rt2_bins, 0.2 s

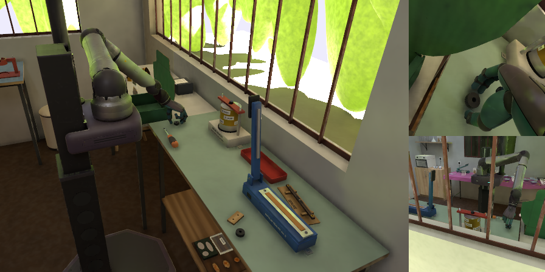R 437 334 21, 0 0 -100, 98 -17 0, 40, tips 15 20 124, 24 74 125, 6 74 126, -10 40 67, -22 39 60. Base. Camera -115 -1079 803, 40 77 -50, 90 -44 3

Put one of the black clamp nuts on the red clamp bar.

0 128 128 128 128 128 128 149 128 128 128 128 128 128 128 128 128 128 128 128 128 128 128 128 128 128
